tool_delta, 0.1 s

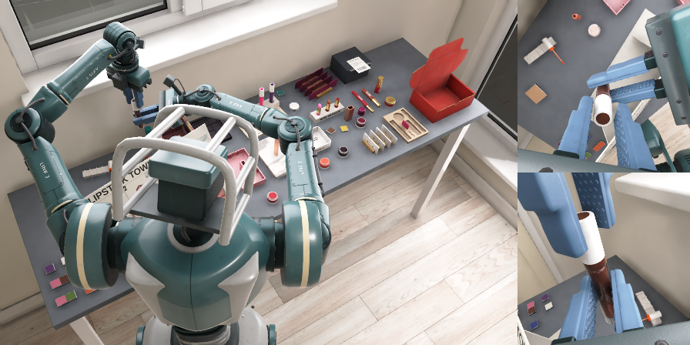R -319 1032 973, -95 29 -11, -12 0 99, 16. L -317 966 974, 0 100 -1, 87 -1 -50, 23. Base. Camera 1366, 2 80 60, 100 -2 0

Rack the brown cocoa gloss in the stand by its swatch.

R500500500500500500485 L500500500500503500508 B500500500
